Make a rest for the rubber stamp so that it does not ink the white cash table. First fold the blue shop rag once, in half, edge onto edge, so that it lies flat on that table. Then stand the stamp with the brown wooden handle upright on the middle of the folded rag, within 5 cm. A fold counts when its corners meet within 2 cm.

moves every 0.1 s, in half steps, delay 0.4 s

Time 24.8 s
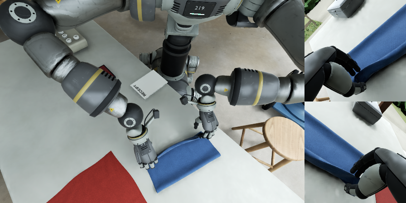C560 R502635270508600504540500408022t513522604i517557605m504557605r489557602l477559592e432546323 L550635294492600496460501592022t513478605i518444605m504443605r490443602l477441592e618564304

hold
hold
Rt499496501i500505501m500502500r500499499 L500500500
Rt499487502i501515502m500510502r501490494l501495498
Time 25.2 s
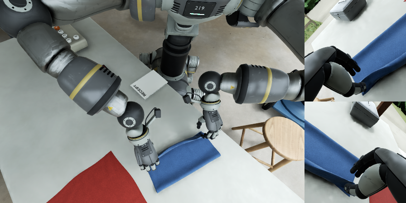C560 R503629269508600504540501408022t513522604i517557605m504557605r489557602l477559592e433542322 L551629292492600496460500592022t513478605i518444605m504443605r490443602l477441592e619561304

Rt499476501i502525501m501521502r502480480l505481490
Rt500473498i502525498m502527500r502478464l506474473
Rt501480497i501517497m502522498r503488462l504482466
Ri501507498r500498476l502494474
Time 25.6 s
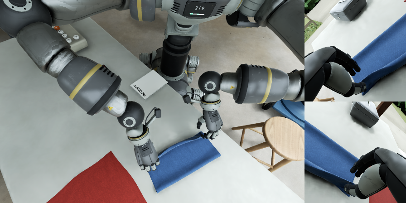C560 R503629269508600504540500408024t513521604i517558605m503557605r489557602l477559592e433542322 L551629292492600496460501592022t513478605i518444605m504443605r490443602l477441592e619561304

Rr499502492l500500485
Rr500501497l500500496
R500498500t500501500i500498500m500498500l500501497 L500498500
R500488500t500505501i500495501m500494500r500499499 L501486498
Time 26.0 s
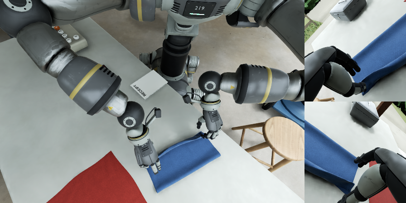C560 R503629269508600504540500408081t513492604i520587605m505587606r492533561l482532560e433542322 L551629292492600496460501592022t513478605i518444605m504443605r489443602l477441592e619561304

R494476506t500508501i500492501m500491500 L505472498
R474468526500496500500t500508501m500490500 L523464499
R450468548501494498500t499506500i500495500m500495500 L541462500500498500500
R432472563502492497500t499505500i500496500m500495500 L551462499e558466528
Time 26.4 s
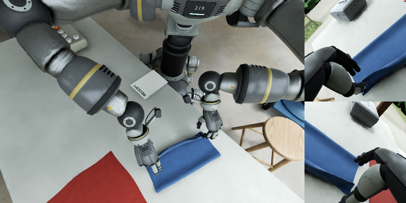C560 R503629269508600504540500408081t513490603i520587605m506588605r492534556l482533551e433542322 L551629292493600496460501592022t513478605i518444605m504443605r490443602l477441592e619561304

R425478572502490497500t500504500i500496500 L557466497e561466534
R423480576504490498500t500504500i500499500r500500499l500500499e439480599 L559468497e564470541
R423480576504490498500t501512500i500495500m500494500r500500498l500500498 L561468498e566474546
R422478573504490498500t500501500i500501500m500499500r500501500l501500500 L561468498e565476553
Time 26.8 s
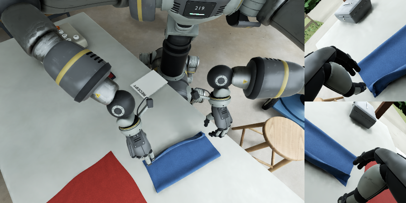C560 R495622275508600504543500410066t513500604i520579606m505578605r492533556l482533551e428537329 L557621292492600496459501591022t513478605i518444605m504443605r490443602l477441592e625557307

R424480570502490497500t500497500i500500499m500501500r500500501e457506621 L558470498e561480555
R445486552i500501500m500503500r500500501l500500501e462540607 L542478499e544486541
R465494533503496499500e470562582 L526486499
R472498521503496502500e478584572 L518492496
